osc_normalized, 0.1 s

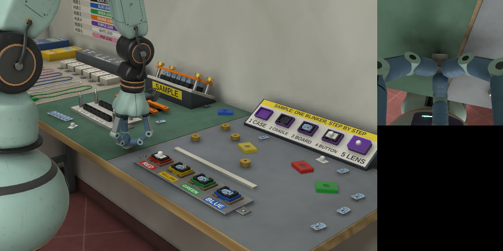R 278 42 816, -8 7 -99, -31 -95 -4, 6, tips 0 -12 133, 9 5 133, -9 6 133. Base. Camera -369 -965 1327, 60 71 -36, 76 -65 0

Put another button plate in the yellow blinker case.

[0.000, -0.046, 0.073, 0.011, -0.010, 0.081, 1.00, 0.000, 0.000, 0.000, 0.000, 0.000, 0.000, 0.000, 0.000, 0.000, 0.000, 0.000, 0.000]
